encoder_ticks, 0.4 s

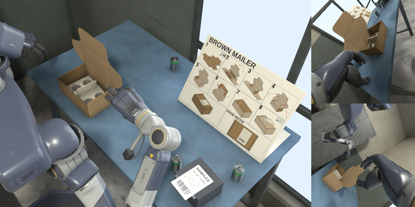R joints 81 55 -58 118 -41 77 110, 322 -135 1062, 30 74 -61, -27 68 69, 42, tips 15 18 125, 24 75 126, 6 75 126, -10 40 66, -21 39 60. L joints 107 48 -46 111 98 -107 -56, 298 397 925, 25 -2 -97, -63 76 -18, 46, tips 15 -16 124, 24 -77 125, 6 -77 125, -10 -40 66, -22 -39 60. Torso joints 473. Base. Camera -82 -747 1864, 45 49 -75, 73 -68 0
2973,2674,1393,3394,1580,2919,3305,42,15,18,125,24,75,126,6,75,126,-10,40,66,-21,39,60,3260,2597,1520,3313,3163,828,1407,46,15,-16,124,24,-77,125,6,-77,125,-10,-40,66,-22,-39,60,473,0,0,2048

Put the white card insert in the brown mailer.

2858,2791,1269,3290,1870,2650,3023,42,15,18,125,24,75,126,6,75,125,-10,40,66,-21,40,59,3260,2598,1521,3313,3163,828,1408,47,15,-16,124,24,-78,125,6,-77,125,-10,-40,66,-21,-39,60,472,0,0,2048
